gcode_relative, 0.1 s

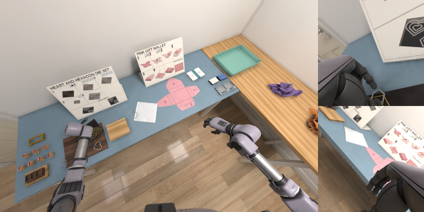R 350 -340 134, 0 0 -100, 77 64 0, 40, tips 15 19 124, 23 74 126, 5 75 125, -13 75 122, -34 75 110. L 422 592 25, -4 9 -99, -41 -91 -7, 9, tips 15 -30 124, 22 -63 126, 5 -43 74, -11 -40 66, -27 -37 59. Base. Head -3 66. Camera 220 -3 831, 41 -2 -91, -5 -100 0

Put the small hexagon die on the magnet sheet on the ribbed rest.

T2 G91 G1 X1.8 Y3.3 Z-0.9 A0.0 B0.0 C0.0 S9.2
